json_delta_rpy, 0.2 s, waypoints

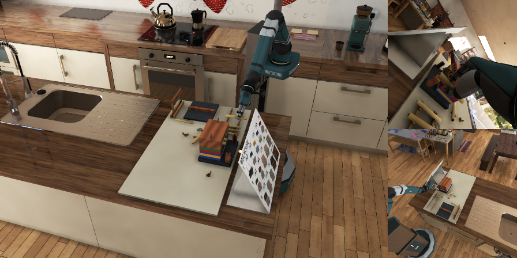R 90 -675 151, -13 -42 -90, 23 -90 38, 4, tips 15 33 124, 16 59 125, 6 45 64. Base. Camera 728 -2128 1227, -43 68 -59, 85 53 -2

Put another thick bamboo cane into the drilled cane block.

{"arm": {"position": {"x": 12.9, "y": -19.3, "z": 15.3}, "rotation": {"roll": -3.7, "pitch": -1.8, "yaw": 0.1}, "grip": 0.00, "thumb": {"thumb_x": 0.9, "thumb_y": 10.4, "thumb_z": -2.9}, "index": {"index_x": 2.0, "index_y": -10.1, "index_z": -3.7}, "middle": {"middle_x": 0.0, "middle_y": 0.0, "middle_z": -0.2}}, "base": {"forward": -0.1, "left": 0.0, "turn_left": 0.0}}
